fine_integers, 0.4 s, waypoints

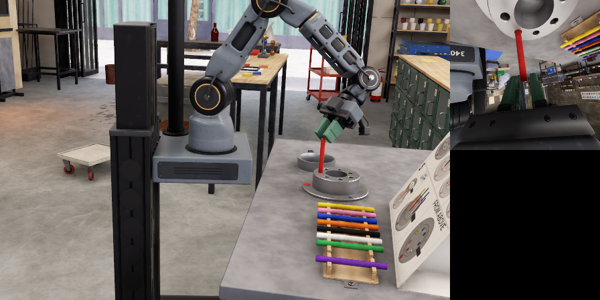R 363 -183 1003, -59 -39 -71, 56 -83 0, 21. Base. Camera 60 -1481 1330, 3 96 -28, 100 -2 3
36270,-18319,100282,26000,7893,-10725,2055,0,0,0

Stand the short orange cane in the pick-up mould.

35440,-21789,103789,27326,6808,-8223,2054,5,0,-2
